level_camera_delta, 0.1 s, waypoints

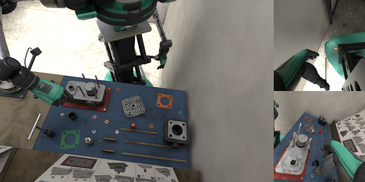R -278 591 288, 3 99 13, 93 2 -36, 36, tips 16 11 124, 15 80 125, 6 44 74, -10 40 66, -22 39 59. L 191 886 749, -48 76 44, -65 -65 40, 96, tips 15 12 123, 21 -106 124, 4 -106 125, -13 -107 122, -28 -104 102. Base. Camera 1522, 5 87 48, 100 -6 0

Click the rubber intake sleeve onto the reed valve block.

R500540470496500501495t500504500i500498500m501500500r500500501l501500500 L501501500499500500500 B500500500
